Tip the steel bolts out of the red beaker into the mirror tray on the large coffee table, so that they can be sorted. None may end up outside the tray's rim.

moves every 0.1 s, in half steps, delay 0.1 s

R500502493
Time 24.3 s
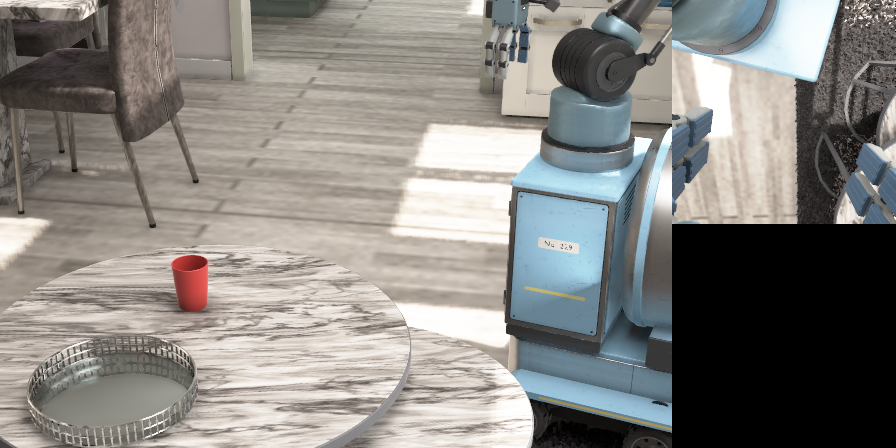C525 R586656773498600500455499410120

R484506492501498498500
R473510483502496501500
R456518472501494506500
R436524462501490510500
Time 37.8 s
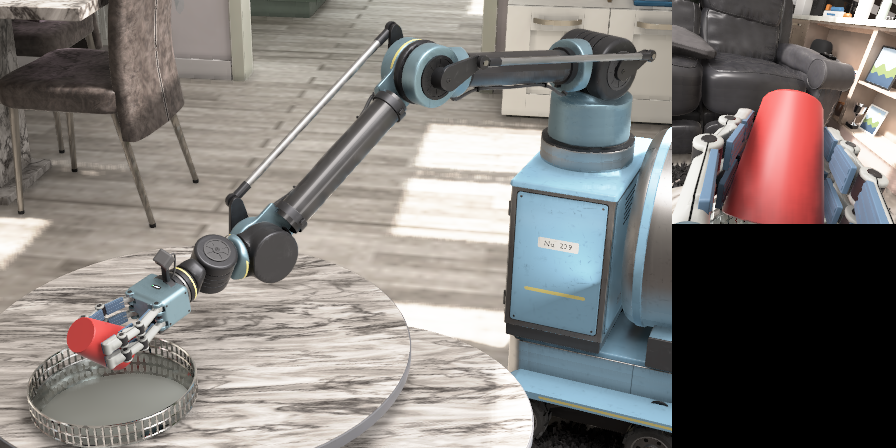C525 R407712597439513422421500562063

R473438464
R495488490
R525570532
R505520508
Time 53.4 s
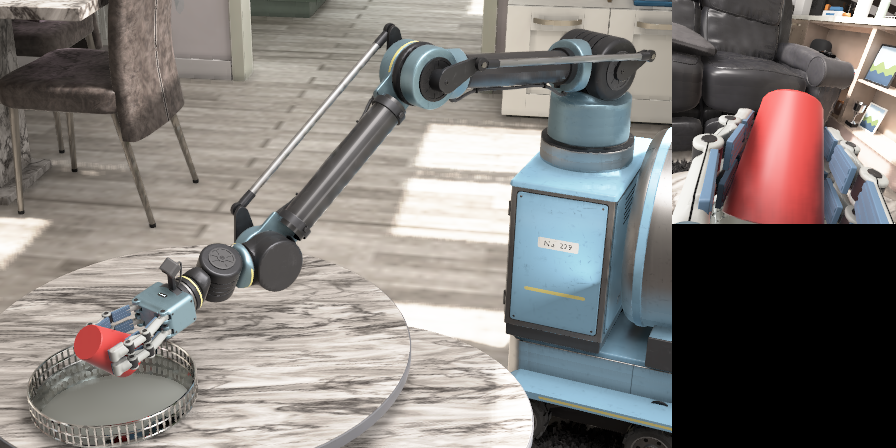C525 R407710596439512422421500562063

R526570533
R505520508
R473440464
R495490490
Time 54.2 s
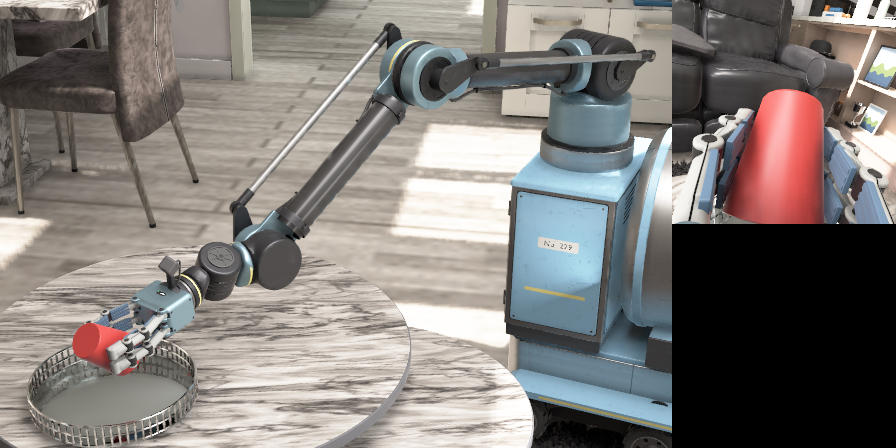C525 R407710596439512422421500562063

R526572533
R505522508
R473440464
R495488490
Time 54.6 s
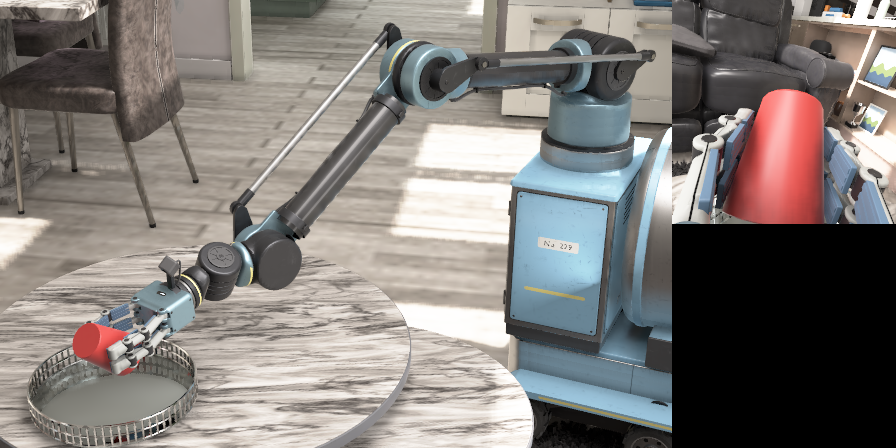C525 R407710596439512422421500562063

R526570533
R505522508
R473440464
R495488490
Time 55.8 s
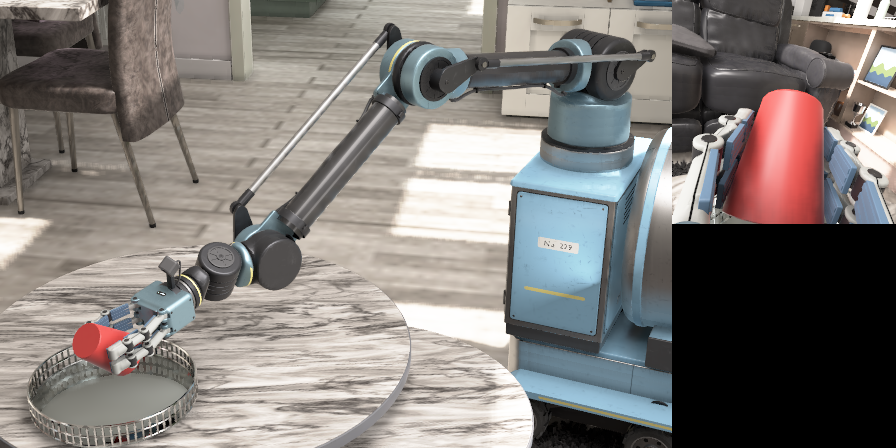C525 R407710596439512422421500562063

R526572533
R505522508
R473440464
R495490490
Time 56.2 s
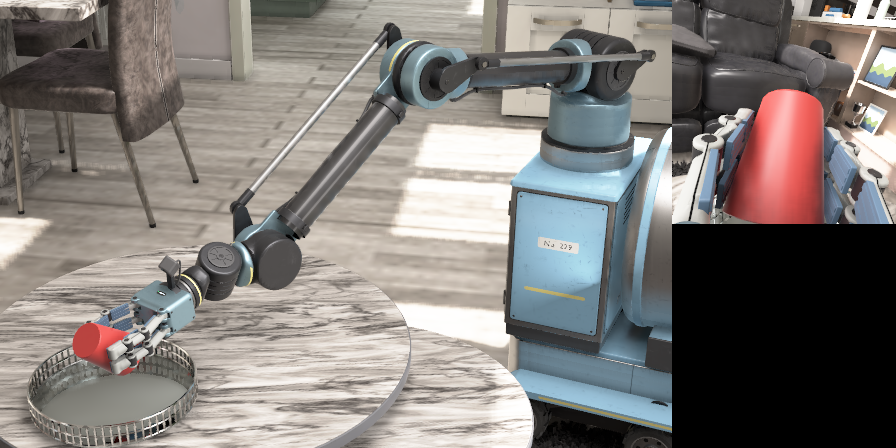C525 R407710596439512422421500562063

R526572533
R505520508
R473438464
R495490490
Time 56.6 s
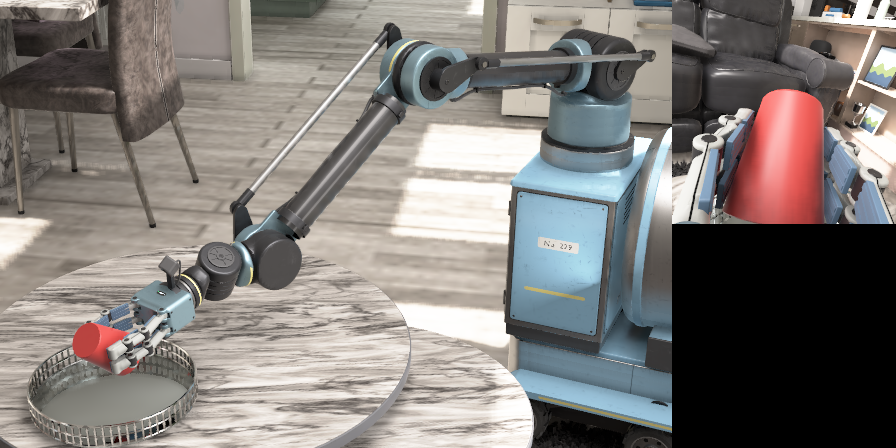C525 R407710596439512422421500562063

R530582538
R529582540
R512534515
R502510501
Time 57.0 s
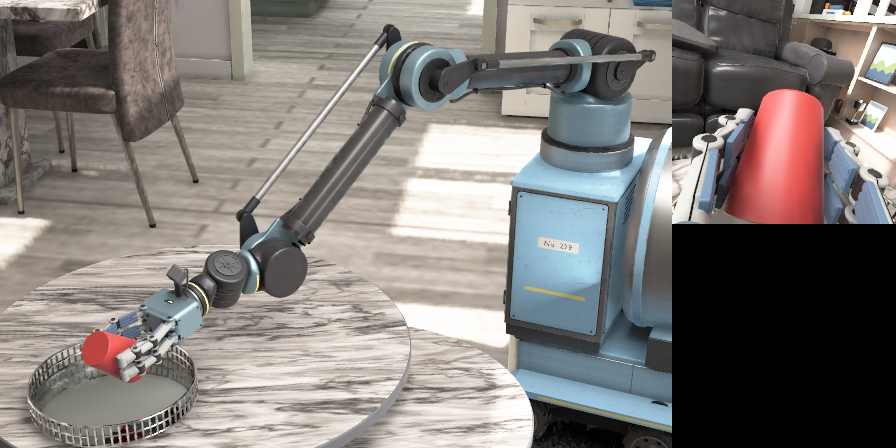C525 R410719600439512422421500562063

hold
hold
hold
R474444467
R459402445
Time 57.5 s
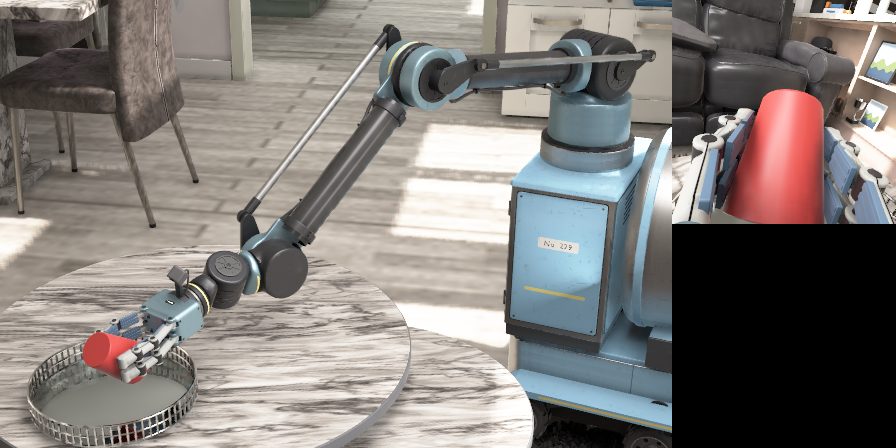C525 R410719600439512422421500562063

R492480483
R525570532
R505520508
R475438465
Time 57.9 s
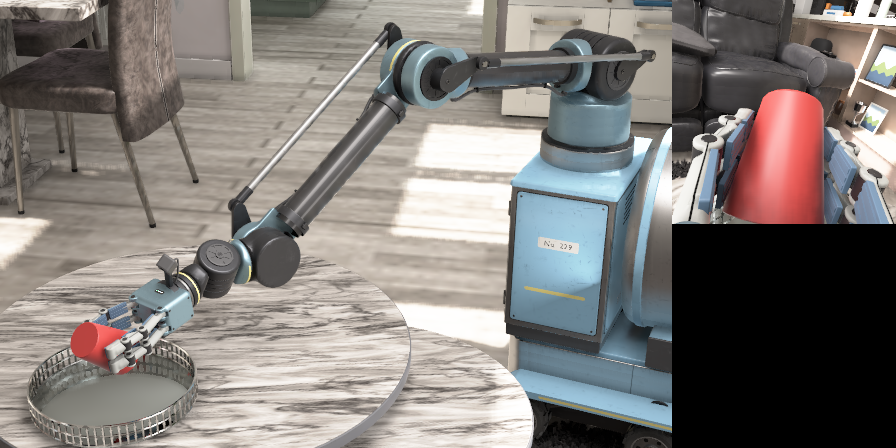C525 R408715598439512422421500562063

R495490490
R525572532
R505522508
R473440464
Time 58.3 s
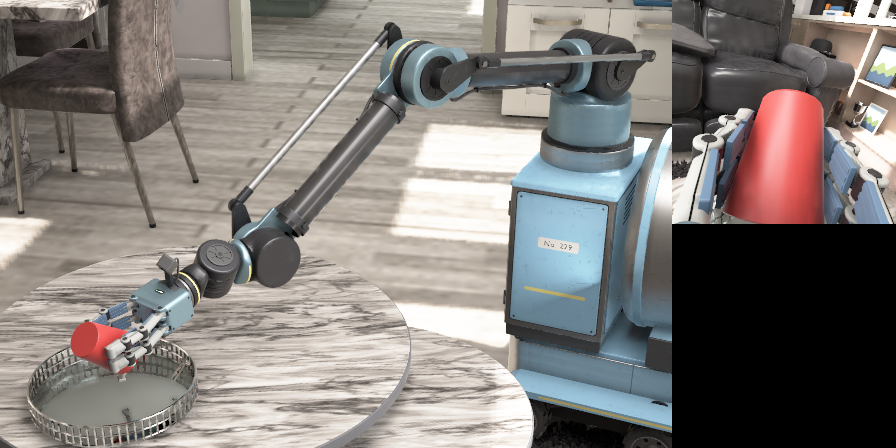C525 R408715598439512422421500562063

R495488490
R526570533
R505522508
R473440464
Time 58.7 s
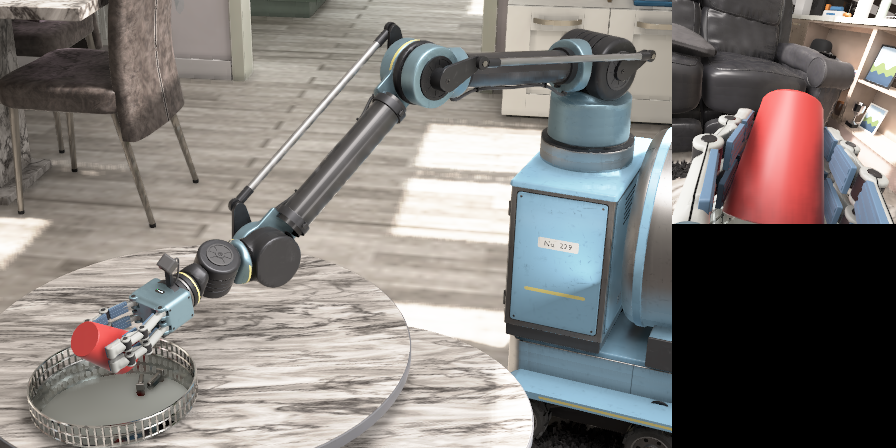C525 R409715598439512422421500562063

R495490490
R525572532
R505520508
R473438464
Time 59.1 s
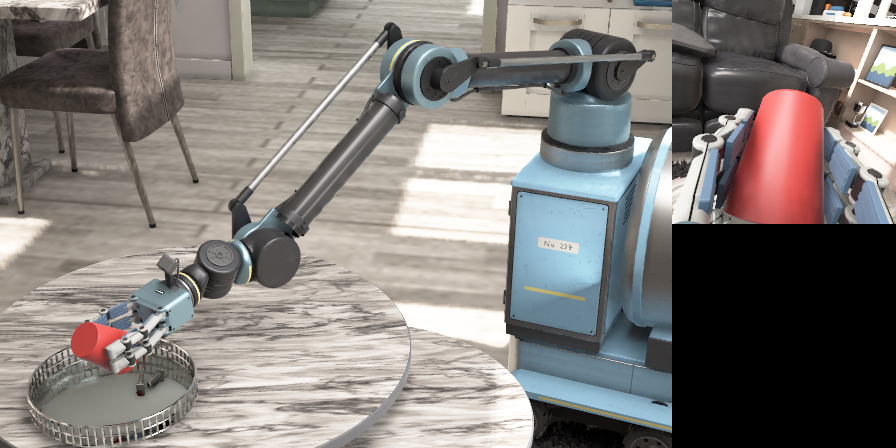C525 R408715598439512422421500562063

R495490490
R526572533
R505522508
R473440464
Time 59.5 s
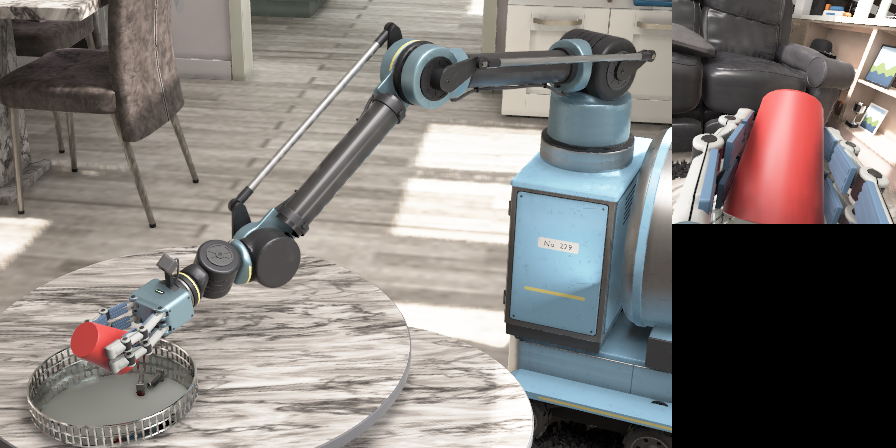C525 R409715598439512422421500562063

R495490490
R526572533
R505522508
R472438466
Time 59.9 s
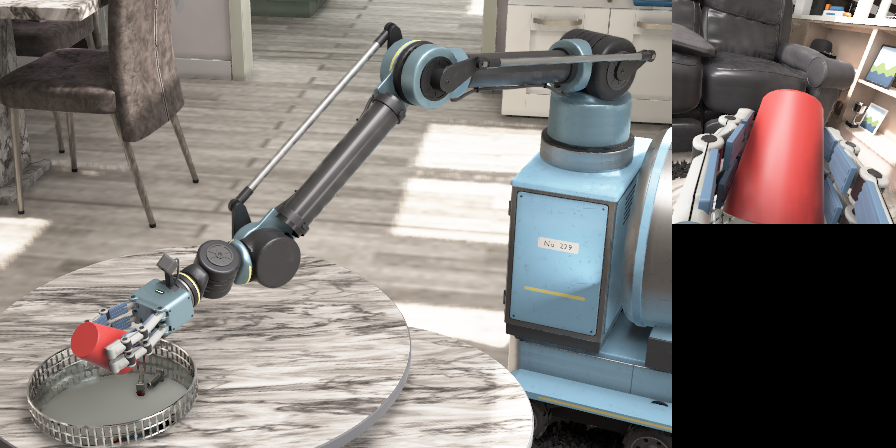C525 R409715598439512422421500562063

R495488490
R526572533
R505522508
R474440467
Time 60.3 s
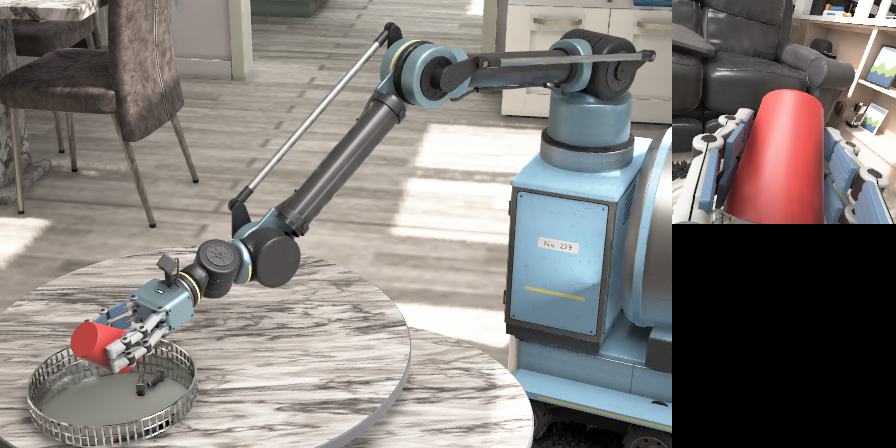C525 R409714598439512422421500562063

R495490490
R526572533
R505522508
R475440465
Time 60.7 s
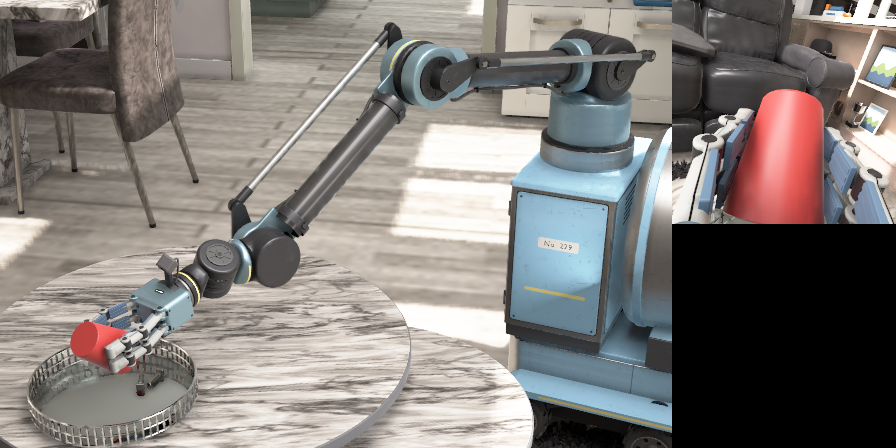C525 R408714598439512422421500562063

R495492490
R529584540
R529582540
R512534515
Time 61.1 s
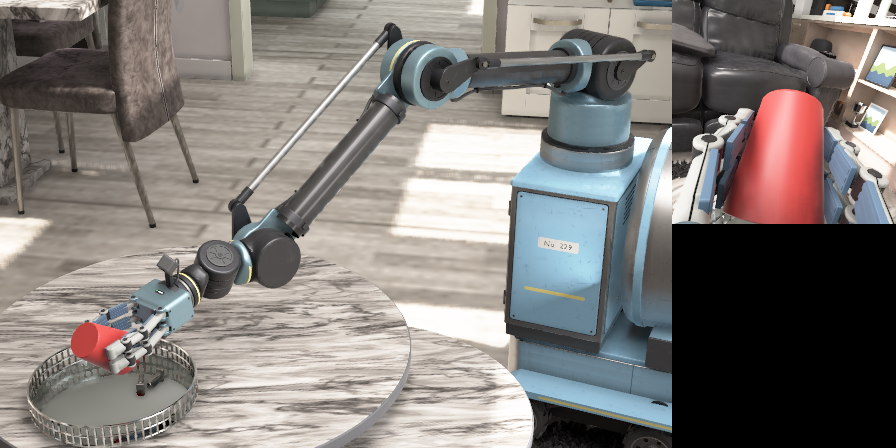C525 R409715598439512422421500562063

hold
hold
hold
hold
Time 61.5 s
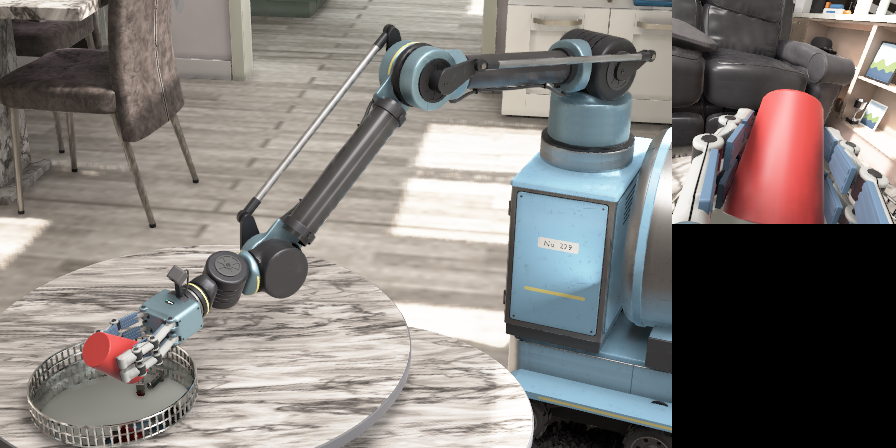C525 R410719600439512422421500562063

R501506498505498503500
R502506497512494508500
R500504496517490513500
R500504496523486517500
R500506496526484519500
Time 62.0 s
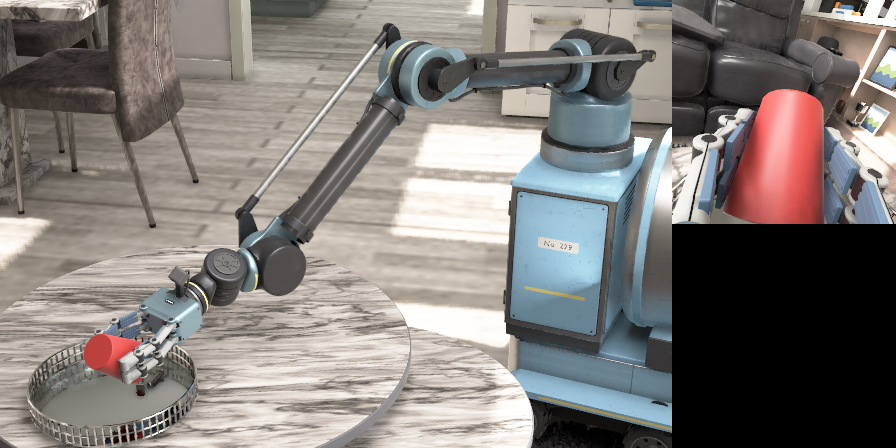C525 R411719600441514421419491558063

R499506497527484522500
R497504501527486522500
R496502502527486522500
R496502502528484520500
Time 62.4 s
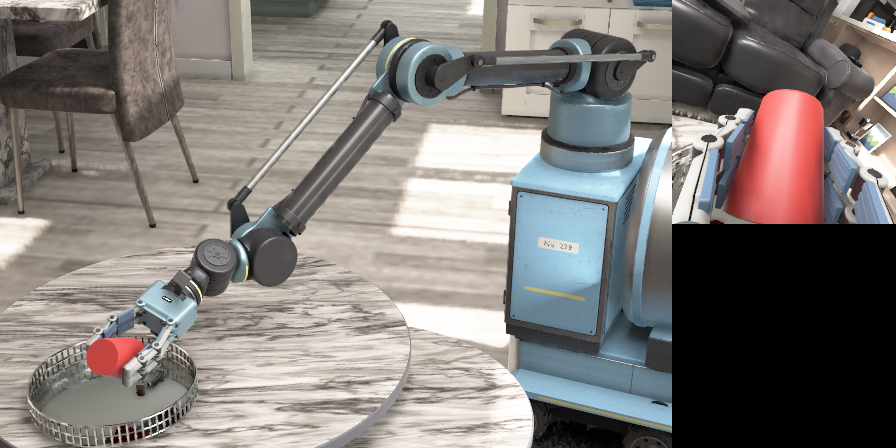C525 R411720600447522418417468545063

R493500503528484520500
R493498503528484520500
R493500503527484522500
R492500505527486522500
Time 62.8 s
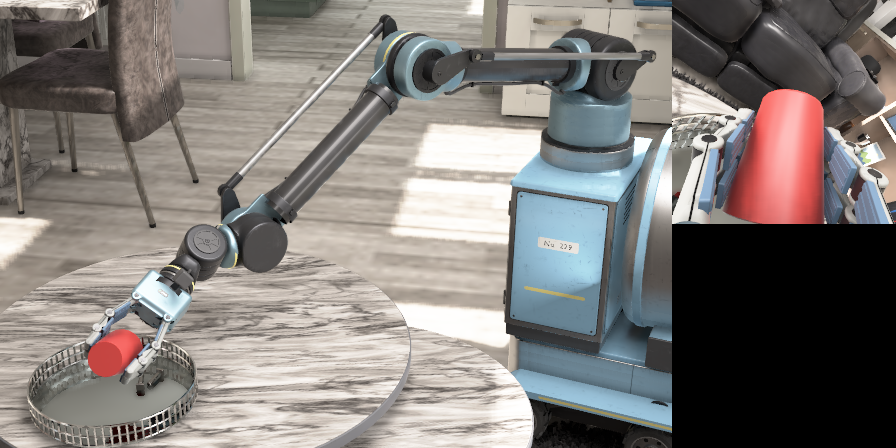C525 R410719601453531417419447526063

R492500505527486522500
R495500504528484520500
R494502506528484520500
R492502505527486522500
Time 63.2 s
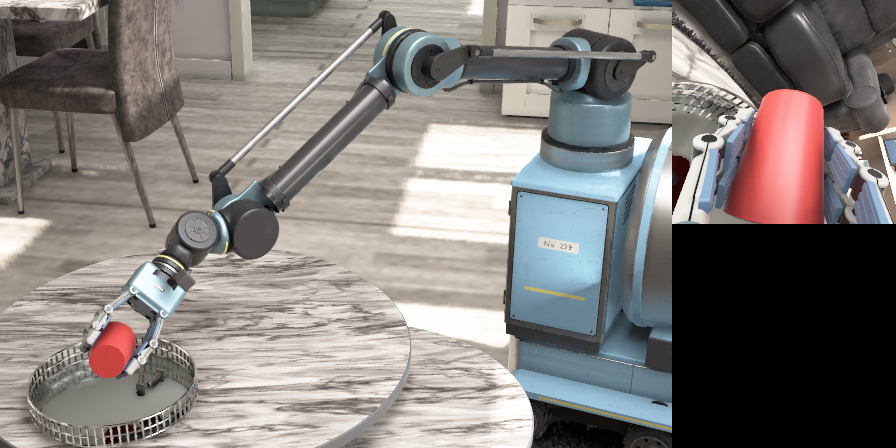C525 R409718602457541419427432504063

R492504505527486522500
R495504511528486520500
R498504518528484520500
R503504528527484522500
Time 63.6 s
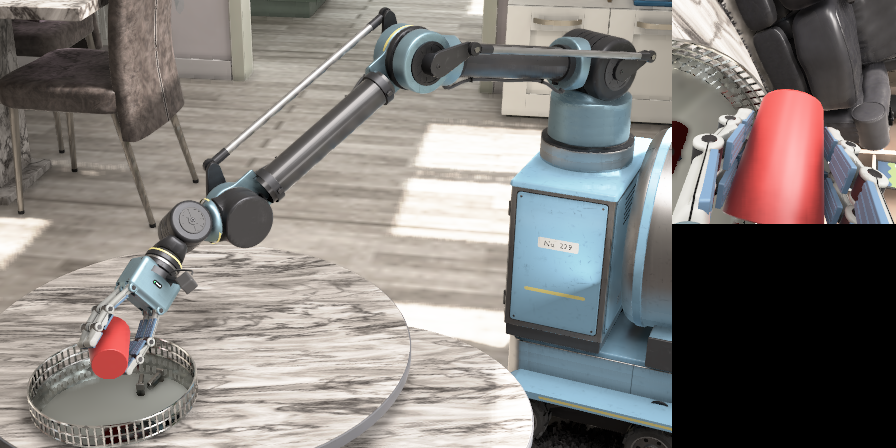C525 R407718604458550424440422482063

R506504539527486522500
R510500551528486520500
R512500560528486520500
R515500569528484520500
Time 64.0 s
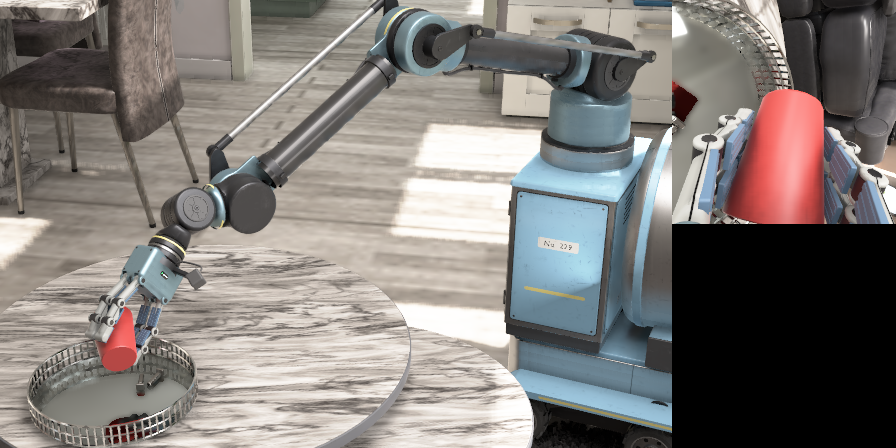C525 R409718613458558430456420460063

R517502577528484520500
R518500583528486520500
R519500586528486520500
R520502591528484520500
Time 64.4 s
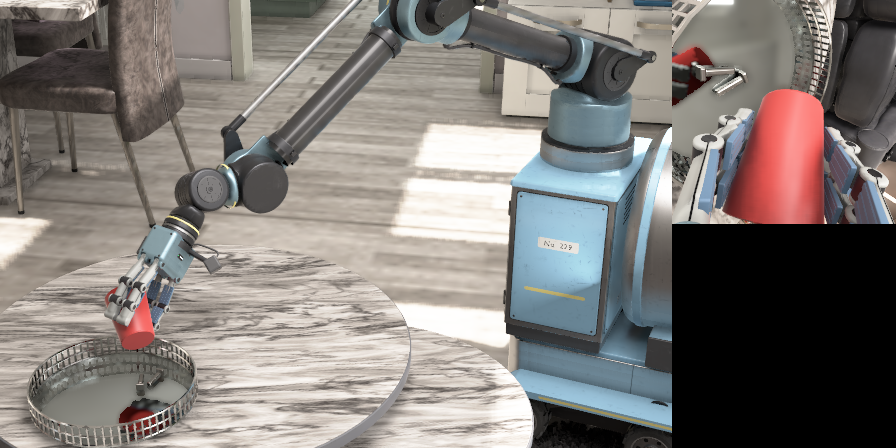C525 R413718630456565438474424440063

R521504594529484521500
R523502595529486521500
R523502595528486520500
R521504594528486520500
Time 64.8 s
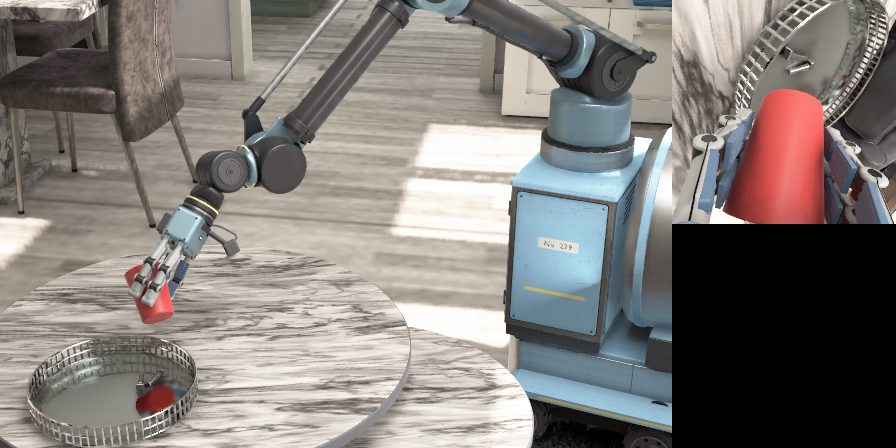C525 R418718650452569446494436423063

R520504588528484520500
R519506586528484520500
R518508580529486521500
R518514573529486521500
